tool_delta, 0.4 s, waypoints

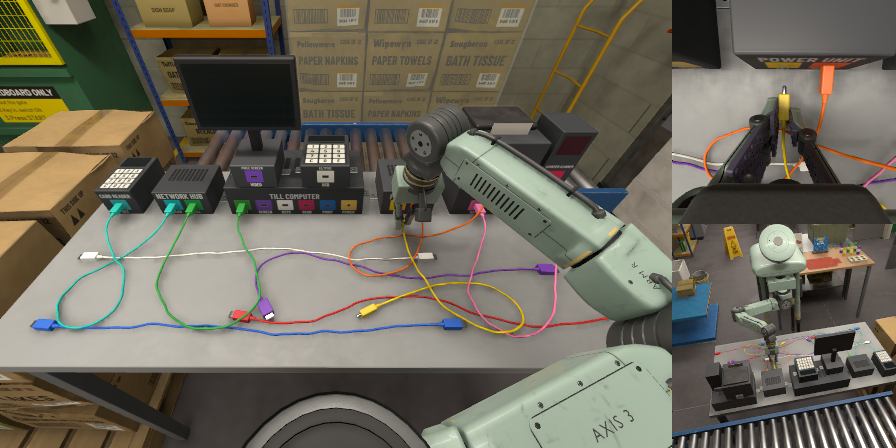R 153 448 468, 0 97 26, 100 0 0, 12. Base. Head 0 45. Camera 496, 0 71 71, 100 0 0

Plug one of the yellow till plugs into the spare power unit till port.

R513498502500500500488 B500500500
